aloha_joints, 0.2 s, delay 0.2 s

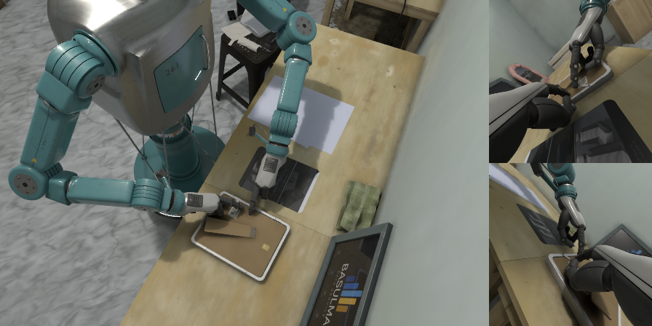R joints -9 44 -7 125 45 -38 -9, 416 -232 1, 25 16 -95, 79 53 30, 0, tips 33 78 94, 21 118 118, 6 40 64. L joints 70 13 -92 80 65 -22 -3, 491 -119 -3, 9 -29 -95, -30 91 -30, 0, tips 33 -78 94, 30 -114 119, 6 -40 64. Torso joints 235. Camera 683 -482 942, -27 40 -88, 83 56 -1
[1.227, 0.225, -1.606, 1.389, 1.134, -0.388, -0.059, 0.00, 0.033, -0.078, 0.094, 0.030, -0.114, 0.119, 0.006, -0.040, 0.064, -0.165, 0.774, -0.123, 2.179, 0.777, -0.658, -0.154, 0.00, 0.033, 0.078, 0.094, 0.021, 0.118, 0.118, 0.006, 0.040, 0.064, 0.235]

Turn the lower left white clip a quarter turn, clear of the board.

[1.235, 0.193, -1.647, 1.346, 1.159, -0.447, -0.089, 0.00, 0.033, -0.078, 0.095, 0.031, -0.077, 0.126, 0.006, -0.040, 0.064, -0.137, 0.754, -0.128, 2.163, 0.758, -0.684, -0.138, 0.00, 0.033, 0.078, 0.095, 0.028, 0.110, 0.121, 0.006, 0.041, 0.064, 0.234]
